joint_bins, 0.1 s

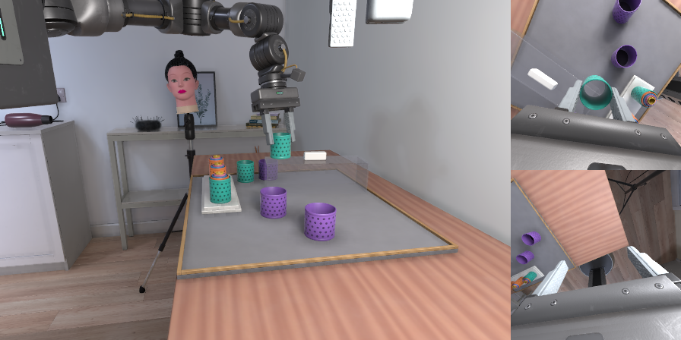R joints 124 11 -118 82 -75 35 158, 574 -135 1135, 0 0 -100, 0 -100 0, 110. L joints 100 59 -108 101 -66 8 72, 530 392 959, 15 -22 -96, -87 -50 -2, 50. Torso joints 756. Camera 517 -375 1094, -6 96 -27, 100 6 -1

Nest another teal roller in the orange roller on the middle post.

128 128 128 128 128 128 128 255 129 139 129 143 125 128 122 110 128
